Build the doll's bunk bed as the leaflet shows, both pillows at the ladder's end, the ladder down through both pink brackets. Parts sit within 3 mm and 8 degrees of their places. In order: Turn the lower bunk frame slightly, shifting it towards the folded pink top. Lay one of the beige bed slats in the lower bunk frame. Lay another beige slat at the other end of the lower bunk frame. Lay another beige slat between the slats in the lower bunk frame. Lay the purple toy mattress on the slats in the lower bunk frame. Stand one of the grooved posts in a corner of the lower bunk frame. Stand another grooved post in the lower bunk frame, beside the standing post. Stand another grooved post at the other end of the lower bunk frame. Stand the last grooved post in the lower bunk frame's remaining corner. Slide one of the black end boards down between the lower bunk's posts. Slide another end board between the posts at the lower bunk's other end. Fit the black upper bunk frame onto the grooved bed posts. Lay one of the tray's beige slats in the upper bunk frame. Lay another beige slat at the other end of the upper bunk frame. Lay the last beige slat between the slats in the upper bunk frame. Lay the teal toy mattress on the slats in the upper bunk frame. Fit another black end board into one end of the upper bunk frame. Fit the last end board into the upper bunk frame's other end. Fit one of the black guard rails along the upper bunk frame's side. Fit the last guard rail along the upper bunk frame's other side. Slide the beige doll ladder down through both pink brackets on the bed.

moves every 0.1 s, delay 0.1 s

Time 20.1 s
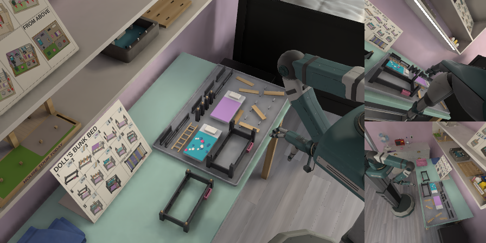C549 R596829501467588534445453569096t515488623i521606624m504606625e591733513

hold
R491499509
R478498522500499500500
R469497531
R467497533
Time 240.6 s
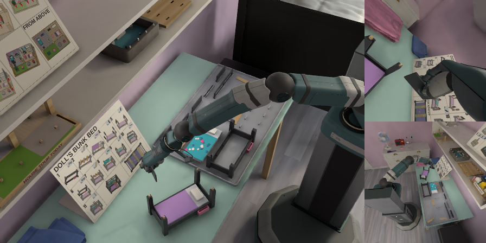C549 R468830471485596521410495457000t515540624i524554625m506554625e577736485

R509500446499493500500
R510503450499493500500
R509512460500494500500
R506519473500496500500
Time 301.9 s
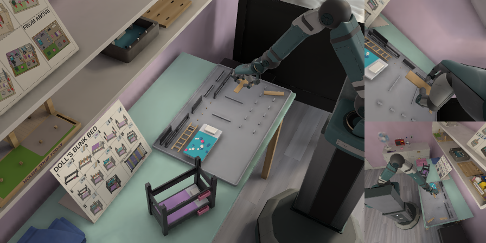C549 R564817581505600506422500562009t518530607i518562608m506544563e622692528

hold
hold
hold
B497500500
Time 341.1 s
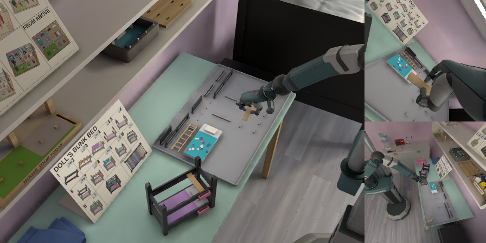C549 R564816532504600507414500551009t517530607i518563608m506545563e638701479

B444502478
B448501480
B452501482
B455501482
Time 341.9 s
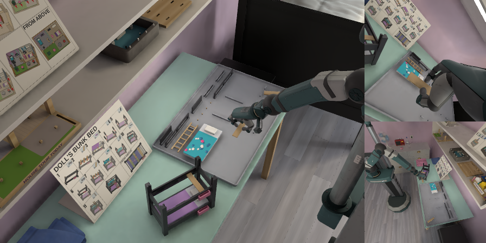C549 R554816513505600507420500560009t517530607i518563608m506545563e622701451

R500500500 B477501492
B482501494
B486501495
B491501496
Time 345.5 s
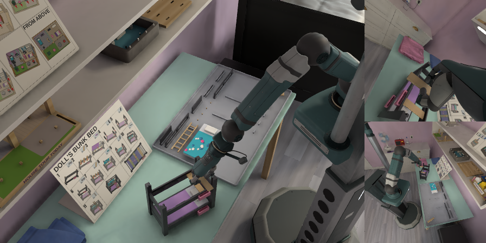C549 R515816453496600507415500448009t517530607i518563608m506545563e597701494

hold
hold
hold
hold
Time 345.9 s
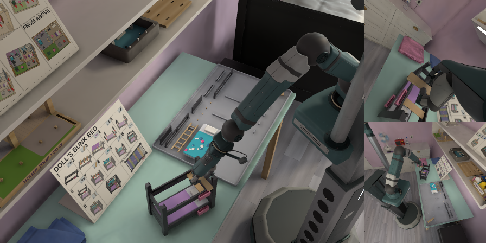C549 R515816453496600507415500448009t517530607i518563608m506545563e597701494

hold
hold
hold
hold
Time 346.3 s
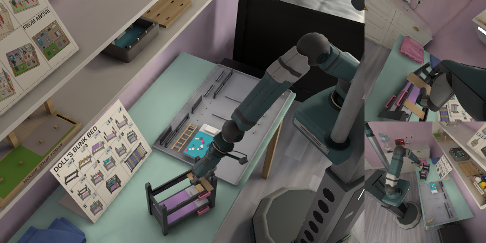C549 R515816453496600507415500448009t517530607i518563608m506545563e597701494

R482510500500501500500 B500500500
R463520499501501500500
R455525499501501500500
R455524500501502501500
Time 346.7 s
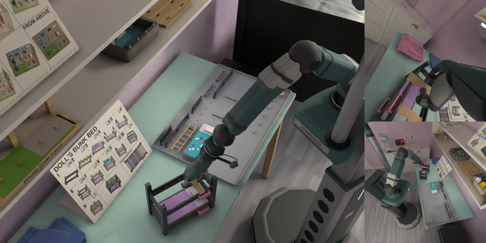C549 R503823452496600509414501449009t517530607i518563608m506545563e589711492

R457523500
R460524500501501501500
R472528501
R486528501
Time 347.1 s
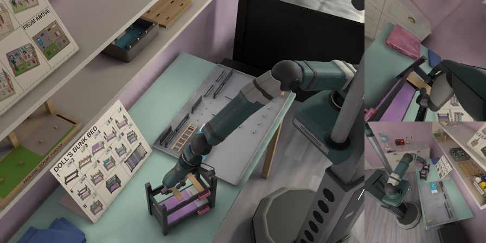C549 R487834452497599510413502451009t517530607i518563608m506545563e579729491

R495517501
hold
hold
R500500500
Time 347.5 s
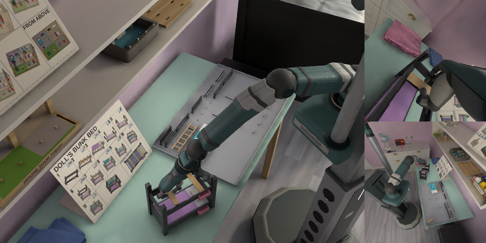C549 R485838453496599510413501451009t517530607i518563608m506545563e578733491

hold
R500501500499502498500
R500502500499503496500
R500504500499503496500
R500505500
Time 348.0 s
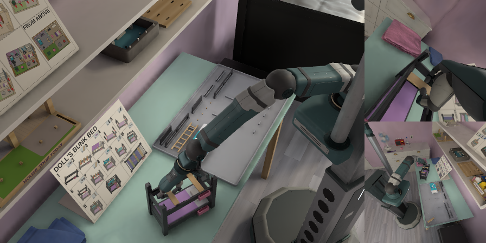C549 R485839452499600509412504453009t517530607i518563608m506545563e577735491

R501507501
R500506500
R500507500
R500507500
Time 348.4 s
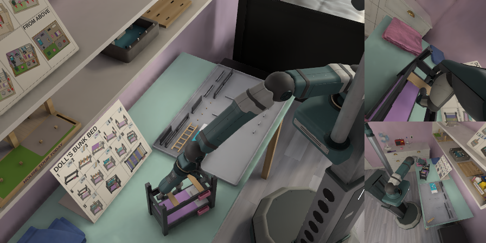C549 R485842452500600509411504454009t517530607i518563608m506545563e577737491

R501505500
hold
hold
hold
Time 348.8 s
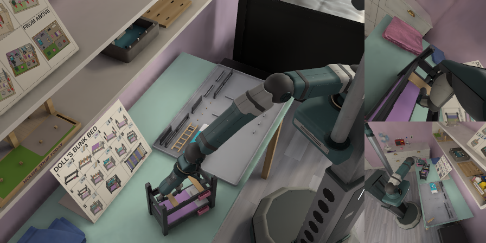C549 R485843452500600509411504454009t517530606i518563608m506545563e576738491

Rt500502499i501496498
Rt500500501i500499500
Rt500498500i500502500
Rt499495500i499505500
R500501501t500493501i499507500m500499503
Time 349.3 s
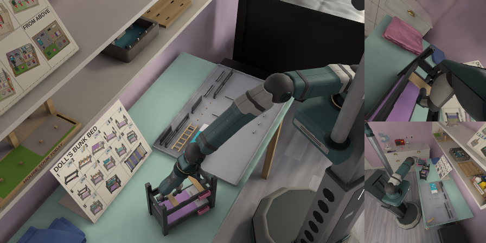C549 R486843452500600509411504454012t517528607i518565608m506545563e576738491

Rt500496500m500499507
Ri500502500m500498508
Rt500501499m500499507
R500499501498502502500
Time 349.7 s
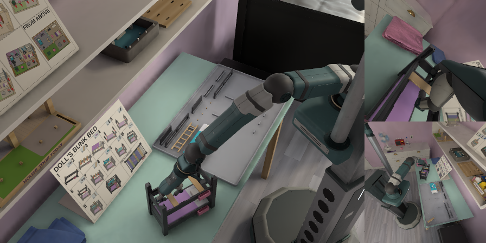C549 R485843452500600509411504454017t517524607i517569608m506543571e576738491

R500499502493505507500m500500503
R500499503490507511500
R501499504489508512500
R500499504488507512500
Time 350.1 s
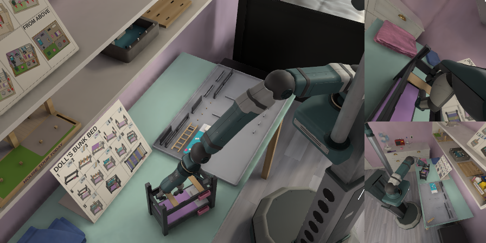C549 R485843453487599497408487463016t517525606i517569608m506543574e577734492

R500500503488507511500
R500499503488506511500
R500499503489505510500
R500500502490504509500
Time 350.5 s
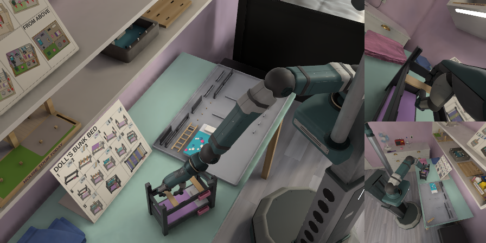C549 R484842454470594482409466476016t517525606i517569608m506543574e577734493

R498501500492503507500
R496501499493502506500
R494501497495502504500
R494501496496501503500
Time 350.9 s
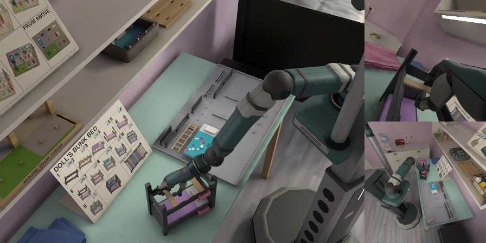C549 R482842453461588474412456483016t517525606i517569608m506543574e576737493

R494501496496501504500
R495501497497501503500
R497501499
R500502500
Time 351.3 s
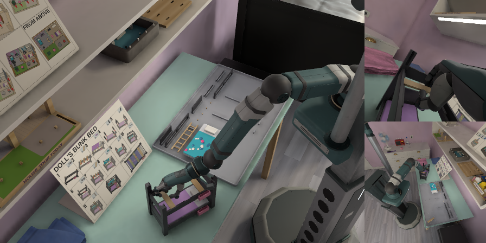C549 R480843452458586471413453486016t517525606i517569608m506543574e575741492

hold
R500501500
hold
hold
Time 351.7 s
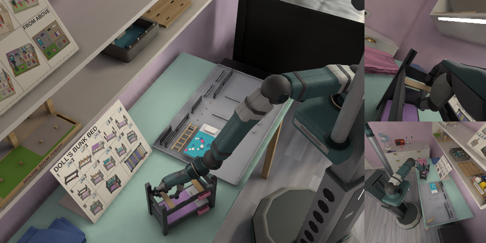C549 R480843452458586471413452486016t517525606i517569608m506543574e575741492

Rt501500500
hold
R502498501
R506496503
R506488504
R504477503
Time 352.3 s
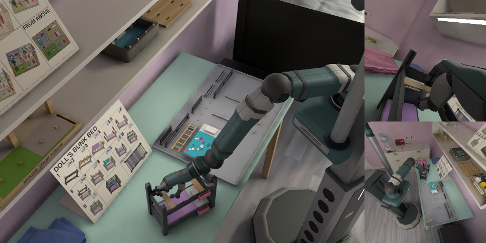C549 R482841453458586471413452486016t517525606i517569608m506543574e576738493

R502466501
R501460500
R500458500
R500457500
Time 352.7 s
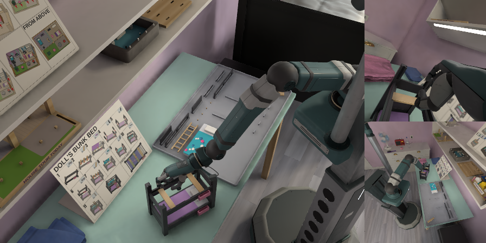C549 R482825453457586471413452486016t517525606i517569608m506543574e580725494

R500467500
R500484500
hold
hold
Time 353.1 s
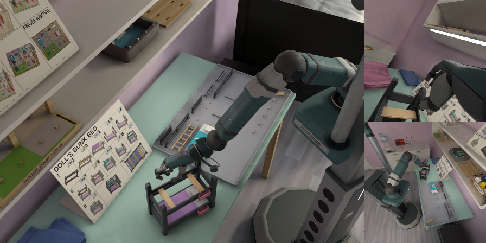C549 R482816453458586471413453486016t517525606i517569608m506543574e583719495

hold
Rt503502501i500503502m500500501
Rt525515503i499520508m499499515
Rt543534496i501548505m498528545
Rt545551482i504559494m498581545
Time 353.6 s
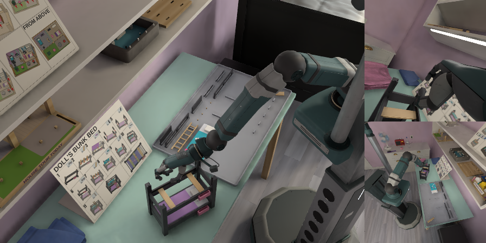C549 R482816453458586471413453486015t531531610i516581614m506542583e583719495

Rt524559469i510552481m499602516
Rt498551467i508526486m500579487
Rt488531479i506512490m501535481
Rt490512491i501500500m500508494
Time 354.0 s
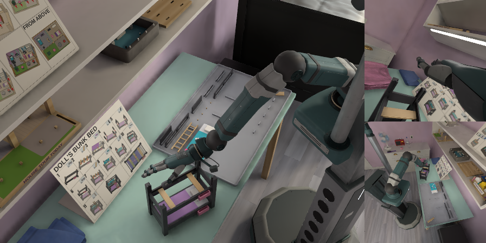C549 R482816453458586471413452486030t566596577i525640601m504643612e583719495

Rt497494505i495479517m499480512
Rt494478513i491445529m499432515
Rt483464514i492419523m501404482
Rt470455504i496431509m503423455
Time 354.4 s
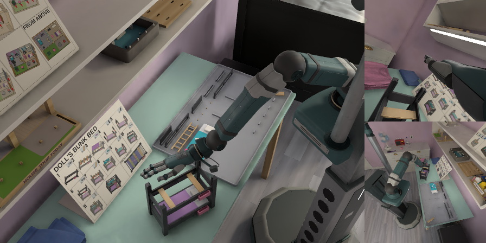C549 R482816453458586471413452486000t555589584i518607623m503602626e583719495

Rt470462495i500460499m502463454
Rt480477494
Rm500499492
Rt497498498i500496499
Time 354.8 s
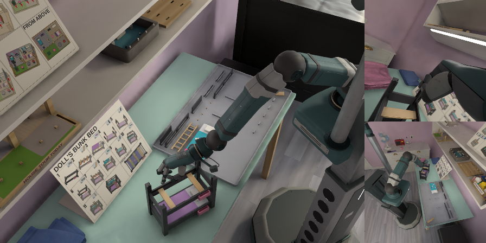C549 R482816453458586471413452486000t525547583i517553626m506543577e583719495

R499501512500502500500t498498499i500496499
R497504534501505500500t498498499i500496499
R495507549501507499500
R496508554501508499500t499499499
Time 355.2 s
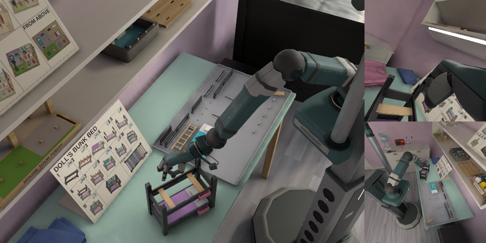C549 R481817462456586474412453490000t522545582i517549625m506544575e582718500

R498508554501508499500
R500508555502508499500
R501508556502508499500
R503508556501508499500
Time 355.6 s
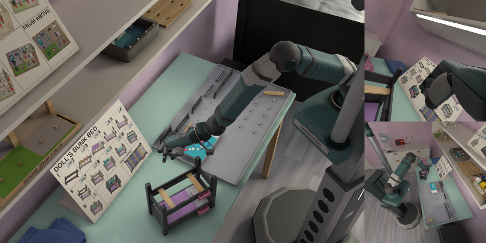C549 R481821486455587481411454500000t521544581i517547624m506544575e580717509

R505508555501508498500
R507508555501508498500
R508508555501508499500
R510508554501508499500
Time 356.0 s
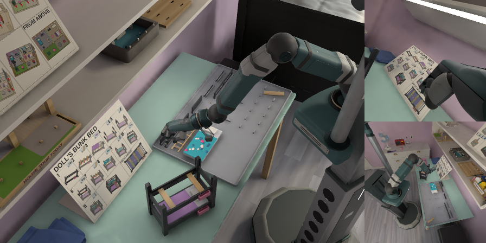C549 R484825509455588488411456511000t521544581i517547624m506544575e580716519

R512508554501508498500
R515508553501509498500
R517508553501509498500
R518509553502509498500
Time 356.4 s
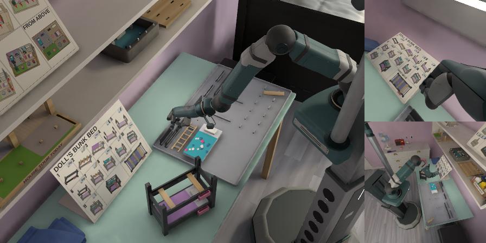C549 R490828531456590494412458522000t521544581i517547624m506544575e580716529

R520509552502508499500
R522509550501509499500
R525509550501509498500
R526508549501509498500
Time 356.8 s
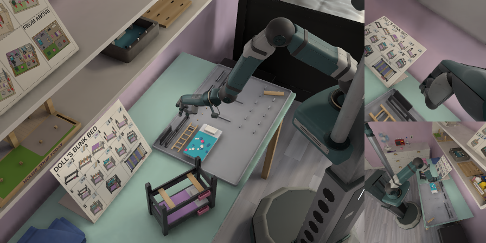C549 R499832553457590502415459532000t521544581i517547624m506544575e582716539

R528508548501509498500
R529509547501509498500
R532510546501509498500
R533509544500509498500
